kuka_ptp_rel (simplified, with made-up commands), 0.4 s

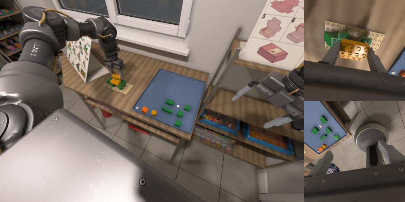R joints 135 22 -130 115 -41 32 -157, 468 -131 286, -5 21 -98, -32 -93 -18, 110. L joints 101 54 -123 71 -69 14 -68, 538 553 91, 0 0 -100, 8 -100 0, 62. Torso joints 711. Camera 114 38 619, 53 31 -79, 51 -86 0

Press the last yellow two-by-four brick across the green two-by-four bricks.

R: PTP_REL {A1 0.04, A2 0.05, A3 0.01, A4 0.11, A5 0.00, A6 -0.05, A7 0.04}
L: PTP_REL {A1 -2.16, A2 -0.16, A3 0.20, A4 -0.52, A5 1.84, A6 -0.51, A7 0.14}
L: GRIP(52.5)
